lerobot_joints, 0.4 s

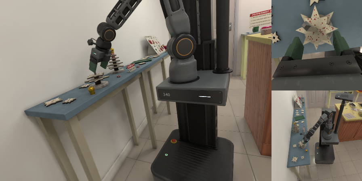R joints 52 2 125 -39 26 -117, 285 -372 970, 9 -57 -82, -99 -13 -2, 75. Torso joints 424. Base. Camera 752 226 1042, -74 -60 -32, -57 80 -20
{"j1.pos": 51.9, "j2.pos": 1.9, "j3.pos": 125.4, "j4.pos": -39.2, "j5.pos": 26.3, "j6.pos": -117.3, "grip.pos": 79, "t1.pos": 423.8, "forward.pos": 0.0, "left.pos": 0.0, "turn_left.pos": 0.0}

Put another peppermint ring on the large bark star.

{"j1.pos": 61.6, "j2.pos": -12.2, "j3.pos": 137.5, "j4.pos": -49.4, "j5.pos": 18.5, "j6.pos": -114.3, "grip.pos": 79, "t1.pos": 423.8, "forward.pos": 0.0, "left.pos": 0.0, "turn_left.pos": 0.0}
